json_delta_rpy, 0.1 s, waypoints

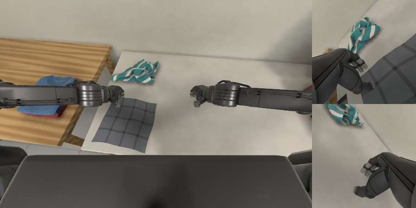R 409 -190 832, 0 0 -100, 98 17 0, 34, tips 13 16 104, 17 63 105, 3 63 105, -11 63 102, -23 65 91. L 407 179 832, 0 0 -100, -98 17 0, 34, tips 12 -16 105, 18 -63 105, 3 -63 105, -11 -63 102, -23 -64 92. Base. Head 0 60. Camera 119 -1 1293, 50 0 -87, 0 -100 0

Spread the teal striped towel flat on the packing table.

{"right": {"position": {"x": 0.4, "y": 0.6, "z": -0.7}, "rotation": {"roll": -0.1, "pitch": 0.0, "yaw": -0.2}, "grip": 0.43, "thumb": {"thumb_x": 0.0, "thumb_y": -0.2, "thumb_z": -0.1}, "index": {"index_x": 0.1, "index_y": 0.2, "index_z": 0.0}, "middle": {"middle_x": 0.0, "middle_y": 0.1, "middle_z": 0.0}, "ring": {"ring_x": 0.1, "ring_y": -0.5, "ring_z": -0.1}, "little": {"little_x": 0.2, "little_y": -0.6, "little_z": 0.3}}, "left": {"position": {"x": 0.2, "y": 0.5, "z": 0.2}, "rotation": {"roll": -0.1, "pitch": 0.0, "yaw": 0.9}, "thumb": {"thumb_x": -0.3, "thumb_y": 0.1, "thumb_z": -0.1}, "index": {"index_x": 0.0, "index_y": 0.1, "index_z": 0.0}, "middle": {"middle_x": 0.0, "middle_y": 0.2, "middle_z": 0.0}, "ring": {"ring_x": 0.0, "ring_y": -0.1, "ring_z": 0.0}, "little": {"little_x": 0.1, "little_y": -0.1, "little_z": 0.0}}, "base": {"forward": 2.0, "left": -1.2, "turn_left": 3.8}, "head": {"pan": -0.1, "tilt": 0.0}}
